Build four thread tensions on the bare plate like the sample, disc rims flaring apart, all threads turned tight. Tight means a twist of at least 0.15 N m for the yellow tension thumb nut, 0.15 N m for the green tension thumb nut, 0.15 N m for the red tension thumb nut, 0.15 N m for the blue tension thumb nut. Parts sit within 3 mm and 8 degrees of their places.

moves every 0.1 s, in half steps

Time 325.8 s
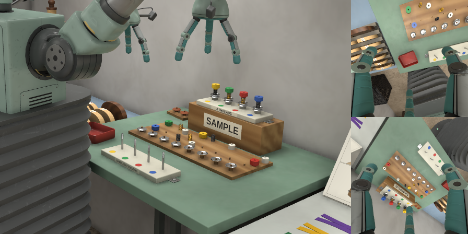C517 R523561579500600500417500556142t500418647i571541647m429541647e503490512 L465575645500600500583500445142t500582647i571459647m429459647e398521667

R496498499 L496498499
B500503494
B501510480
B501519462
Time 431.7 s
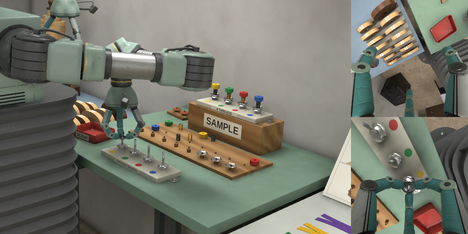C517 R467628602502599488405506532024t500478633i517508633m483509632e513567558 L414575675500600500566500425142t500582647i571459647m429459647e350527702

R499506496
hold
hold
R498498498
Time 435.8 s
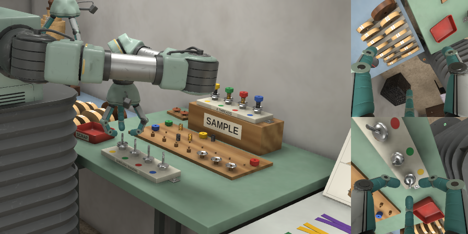C517 R469623602500600500405500531043t500470633i526514633m474514633e515566549 L414575676500600500566500425142t500582647i571459647m429459647e350527702

R621478482
R636490478502494500500
R642498477500494500500
R642504477500494500500
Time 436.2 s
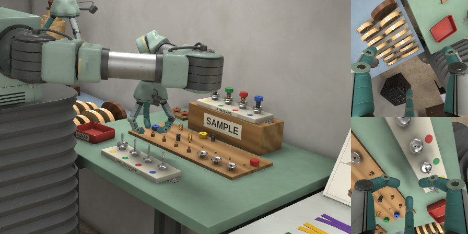C517 R490621599500600500404500529043t500470633i526514633m474515633e516562534 L415575675500600500566500425142t500582647i571459647m429459647e350527702

R642508477500494500500
R642514477500494498500
R636526478500494498500
R624538480500494498500
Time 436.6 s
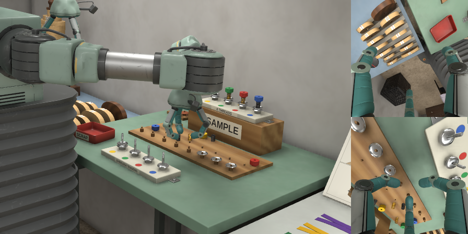C517 R510623596499600500403499526043t500470633i526514633m474515633e516561526 L414575675500600500566500425142t500582647i571459647m429459647e350527702

R586538485
R547532490
R515518497
hold
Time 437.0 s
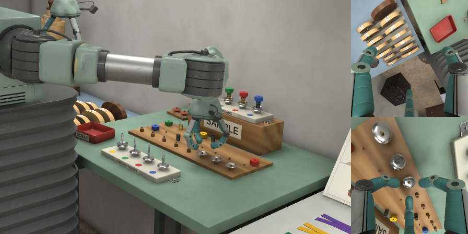C517 R524629594499600500403499524043t500470633i526514633m474515633e515563525 L415575675500600500566500425142t500582647i571459647m429459647e350527702

hold
hold
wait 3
R498496502
hold
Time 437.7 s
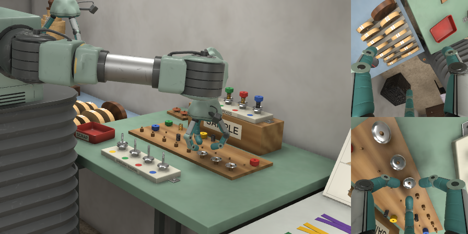C517 R524630594500600500403500524043t500470633i526514633m474515633e515563525 L415575675500600500566500425142t500582647i571459647m429459647e350527702

hold
hold
R498508500
R498520500
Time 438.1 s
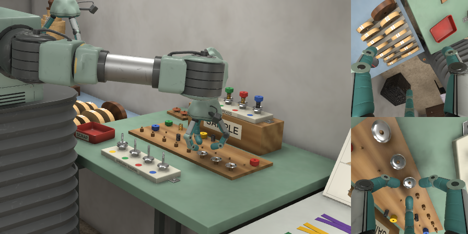C517 R524630595500600500403500524043t500470633i526514633m474515633e515563525 L415575675500600500566500425142t500582647i571459647m429459647e350527702

R498526500
R498524500
hold
R496506497
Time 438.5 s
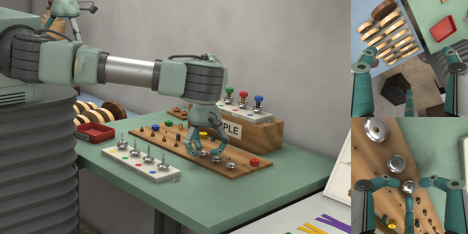C517 R524634595500600500403500524043t500470633i526514633m474515633e515565525 L415575675500600500566500425142t500582647i571459647m429459647e350527702

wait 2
R498498500
hold
Rt500506500i495498500m505497500
hold
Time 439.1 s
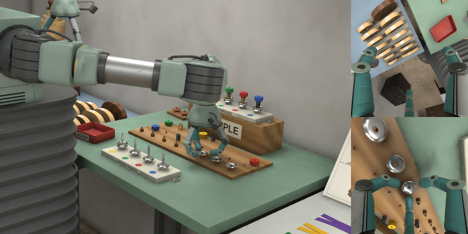C517 R524635595500600500403500524041t500472633i525514633m475514633e515566525 L415575675500600500566500425142t500582647i571459647m429459647e350527702

Rt500505500i495498500m505497500
Rt500503500i495497500m505497499
Rt500503500i495497500m505497500
Ri495497500m505498500
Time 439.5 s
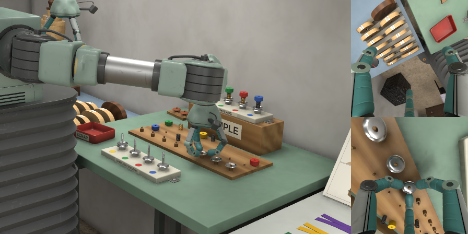C517 R524635595500600500403500524028t500478633i519511633m481510633e515566525 L415575675500600500566500425142t500582647i571459647m429459647e350527702

Rt500503500i495497500m505498500
Rt500500499i498498498m502499498
Rt500502498i495497496m504497496
hold
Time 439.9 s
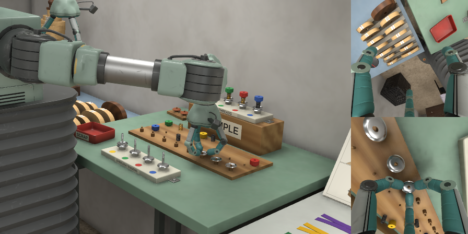C517 R524634595500600500403500524024t500478633i517509633m483509633e515566525 L414575675500600500566500425142t500582647i571459647m429459647e350527702

R498494498t500505498i494497497m506497497
R498488498
R498476500t500506498i493496497m508496497
R498462500t500506497i493495495m509495495
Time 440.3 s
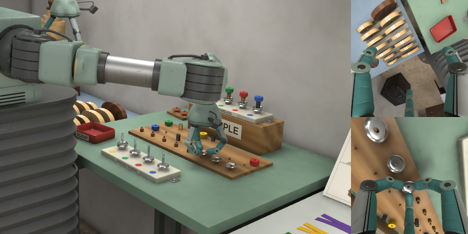C517 R524633595500600500403500524024t500479633i516510633m483509633e515565525 L415575675500600500566500425142t500582647i571459647m429459647e350527702

R486446499
R462430495500502500500t500507496i491494494m510494493
R432426494500504500500
R404436490500506500500
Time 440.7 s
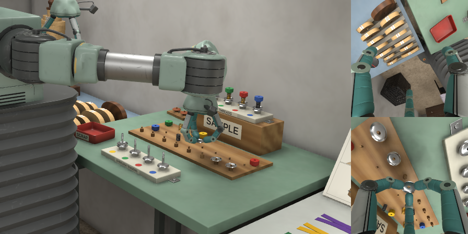C517 R520624594500600500403500525024t500479633i516510633m483509633e515560524 L415575675500600500566500425142t500582647i571459647m429459647e350527702

R386454489500506500500
R376470489500506500500e502492509
R372482489500506500500e503496519
R372492491500506502500
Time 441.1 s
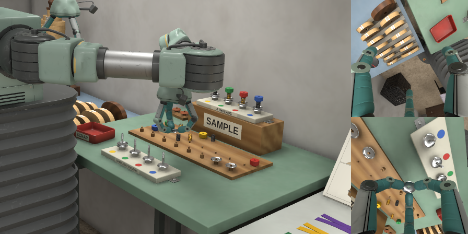C517 R503618593500600500404500528024t500479633i516510633m483509633e515558524 L414575675500600500566500425142t500582647i571459647m429459647e350527702

R372504489500506502500
R374516489500506502500
R398524491
R436526494
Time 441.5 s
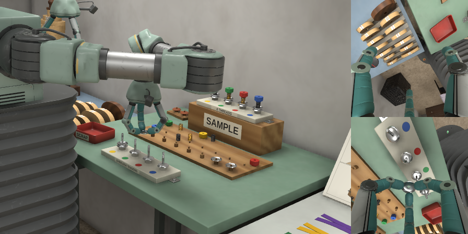C517 R481620591500600500405500531024t500479633i516510633m483509633e516561531 L414575676500600500566500425142t500582647i571459647m429459647e350527702

R470520497
hold
Ri492493494
hold
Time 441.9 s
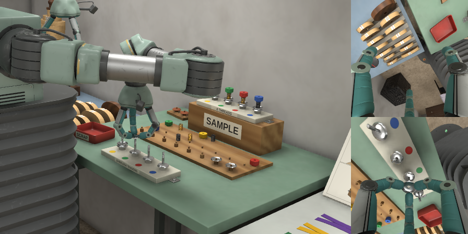C517 R477622591500600500405500532024t500479633i516510633m483509633e516564533 L415575676500600500566500425142t500582647i571459647m429459647e350527702

hold
R498500498
R498502498
R498508498
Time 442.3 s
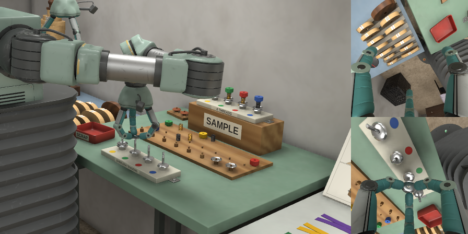C517 R477623591500600500405500532024t500479633i516510633m483509633e516564532 L414575676500600500566500425142t500582647i571459647m429459647e350527702

R498510498
R498510498
hold
hold
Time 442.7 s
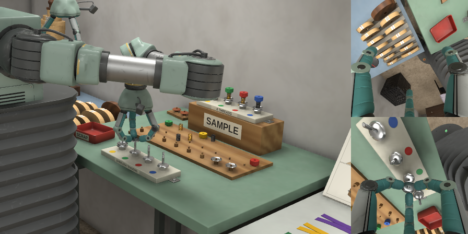C517 R477625591500600500405500532024t500479633i516510633m483509633e516565532 L414575676500600500566500425142t500582647i571459647m429459647e350527702

hold
hold
R499506504486502497500
R499516506475502493500
R499518508477500494500
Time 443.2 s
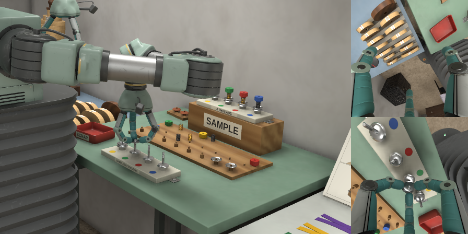C517 R477626591501600492405504532024t500478633i516510633m483509633e516565536 L414575675500600500566500425142t500582647i571459647m429459647e350527702

R497514504484500497500i493492495m510494493
R498506498
R499504494
hold
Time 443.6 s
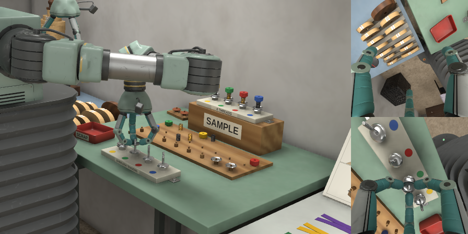C517 R477628591502599488405506532024t500478633i517508633m484509633e516565541 L414575676500600500566500425142t500582647i571459647m429459647e350527702

R499504496
hold
hold
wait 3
Ri491494494m508493494
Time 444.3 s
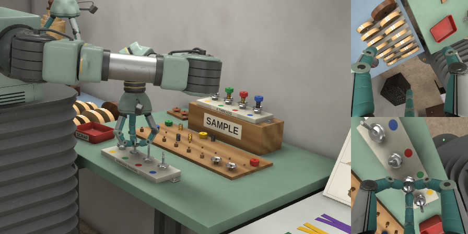C517 R477628591502599488405506532024t500478633i517508633m484509633e516565541 L414575676500600500566500425142t500582647i571459647m429459647e350527702

R501500496
hold
hold
hold
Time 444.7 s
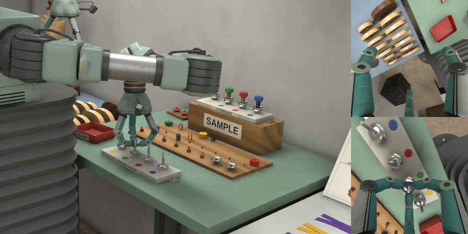C517 R477628591502599488405506532024t500478633i516509633m483508633e516566540 L414575676500600500566500425142t500582647i571459647m429459647e350527702

R501508496514500503500
R501516494526500505500
R501518494526500505500
R499516494
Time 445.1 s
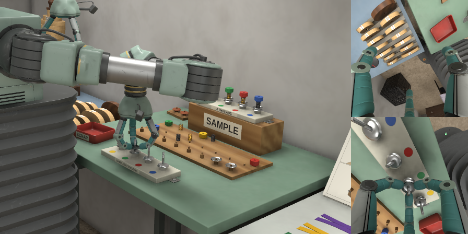C517 R477631591500600497405501532024t500478633i516509633m483508633e515569534 L414575676500600500566500425142t500582647i571459647m429459647e350527702

hold
hold
hold
hold
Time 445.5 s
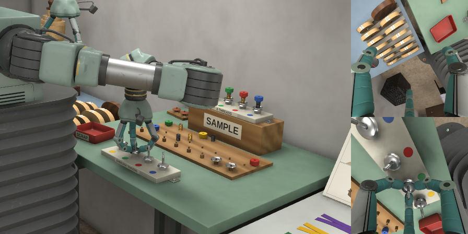C517 R477632591500600500405500532024t500478633i516509633m483508633e515570532 L414575676500600500566500425142t500582647i571459647m429459647e350527702

hold
R500498498t500504498i496496498m505497497
R500496498t500499500i500499500m501500500
R500494498t500498500i501501500m499501500
R500490498t500497500i503502500m497501500
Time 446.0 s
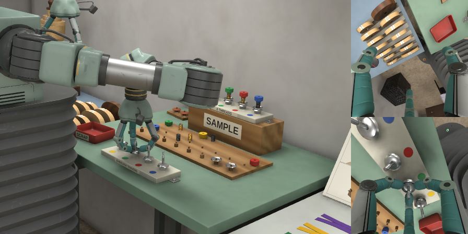C517 R477632590500600500405500532026t500477633i516510633m482509633e515570532 L414575676500600500566500425142t500582647i571459647m429459647e350527702

R498478498t500496500i504502500m496502500
R498466498t500493500i508505500m493504500
R498452500t500495500i507504500m494505500
R506448499
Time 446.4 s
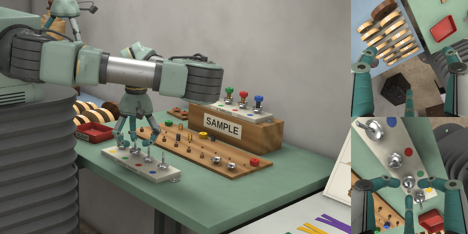C517 R477626590500600500405500532041t500470633i524514633m476513633e516567532 L415575675500600500566500425142t500582647i571459647m429459647e350527702

R542452493500498498500
R584464487500496500500
R619478483500496500500
R636490480500494500500
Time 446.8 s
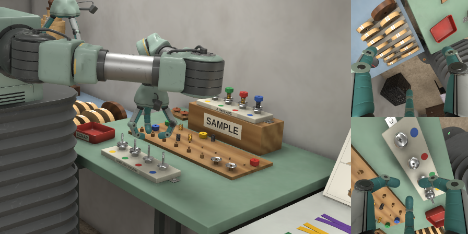C517 R491621589500600500405500530043t500470633i525515633m474515633e515562525 L414575676500600500566500425142t500582647i571459647m429459647e350527702

R640498481500494500500
R642502481500494498500
R640508481500494498500
R638514481500494498500
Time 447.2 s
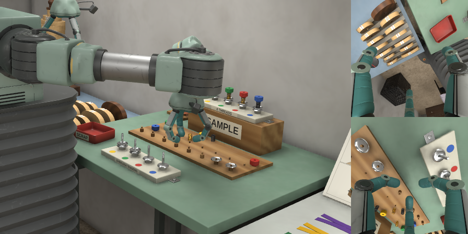C517 R514622586499600500404499527043t500470633i525515633m474515633e514560516 L415575675500600500566500425142t500582647i571459647m429459647e350527702

R634528480500494498500
R623538482500494498500
R586540485
R544530492
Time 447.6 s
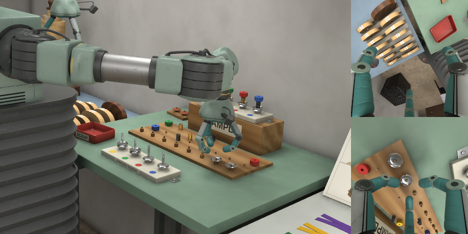C517 R533628584499600500403499524043t500470633i525515633m474515633e514561516 L415575675500600500566500425142t500582647i571459647m429459647e350527702

R514516499
hold
hold
hold
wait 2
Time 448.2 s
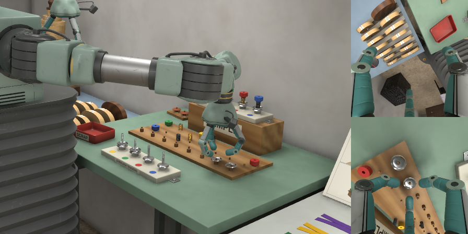C517 R534630584500600500403500524043t500470633i525515633m474515633e514562516 L415575675500600500566500425142t500582647i571459647m429459647e350527702

hold
R496496501
hold
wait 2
R498508500
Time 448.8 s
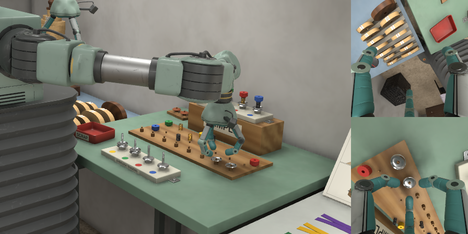C517 R533630584500600500403500524043t500470633i525515633m474515633e514562517 L415575675500600500566500425142t500582647i571459647m429459647e350527702

R498520500
R498526500
R498524500
R498516500
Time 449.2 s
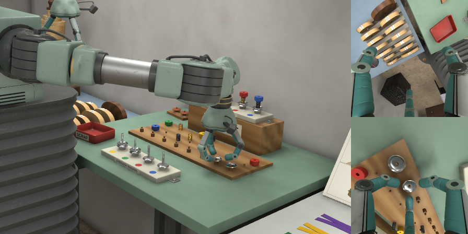C517 R533634584500600500403500524043t500470633i525515633m474515633e514564517 L415575675500600500566500425142t500582647i571459647m429459647e350527702

hold
hold
hold
Rt500506500i496497500m504498500
Rt500507500i495497500m505497500
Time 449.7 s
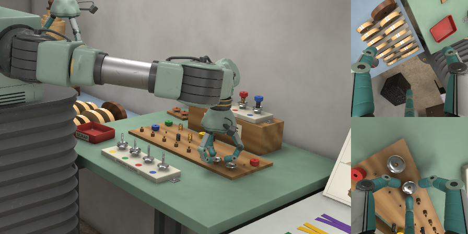C517 R533635584500600500403500524038t500473633i523513633m476514633e514565517 L415575675500600500566500425142t500582647i571459647m429459647e350527702

hold
Rt500504499i495497499m505497499
Rt500503500i495497500m505497500
Ri495497500m505497500
